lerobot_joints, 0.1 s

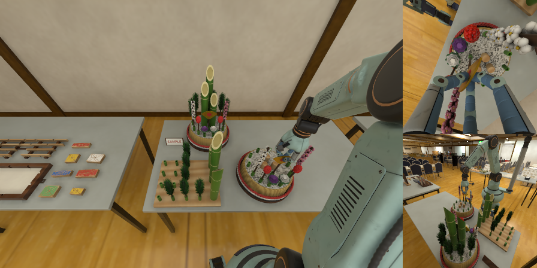R joints 31 17 115 4 44 -24, 360 -216 268, -2 1 -100, 99 -16 -2, 1, tips 0 -10 146, 7 5 145, -6 5 146. Torso joints 305. Base. Camera 49 197 817, 67 -11 -73, -16 -99 0
{"j1.pos": 30.7, "j2.pos": 16.9, "j3.pos": 115.2, "j4.pos": 3.9, "j5.pos": 44.4, "j6.pos": -24.3, "grip.pos": 1, "thumb_x.pos": 0.0, "thumb_y.pos": -10.0, "thumb_z.pos": 146.4, "index_x.pos": 7.1, "index_y.pos": 4.6, "index_z.pos": 145.4, "middle_x.pos": -5.8, "middle_y.pos": 4.7, "middle_z.pos": 146.1, "t1.pos": 304.9, "forward.pos": 0.0, "left.pos": 0.0, "turn_left.pos": 0.0}

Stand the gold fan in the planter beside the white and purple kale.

{"j1.pos": 30.5, "j2.pos": 17.8, "j3.pos": 115.0, "j4.pos": 3.8, "j5.pos": 44.0, "j6.pos": -24.1, "grip.pos": 0, "thumb_x.pos": -1.0, "thumb_y.pos": 2.9, "thumb_z.pos": 139.4, "index_x.pos": 0.0, "index_y.pos": -4.3, "index_z.pos": 140.2, "middle_x.pos": 1.2, "middle_y.pos": -5.2, "middle_z.pos": 140.0, "t1.pos": 304.9, "forward.pos": 0.0, "left.pos": 0.0, "turn_left.pos": 0.0}
